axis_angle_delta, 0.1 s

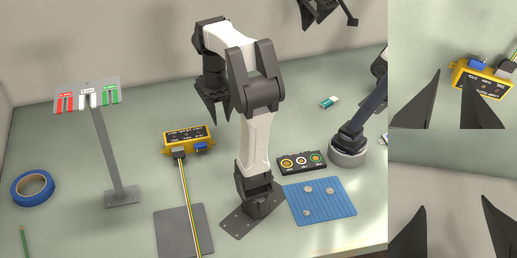R 303 -239 1026, 52 15 -84, -4 99 15, 75. L 254 214 965, 4 1 -100, 39 92 3, 32. Camera -410 841 1764, 58 -46 -67, -68 -73 -9

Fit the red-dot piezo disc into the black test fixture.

left position: -4.1 -1.8 -0.4; rotation: -0.03 -0.03 -1.00 7.2
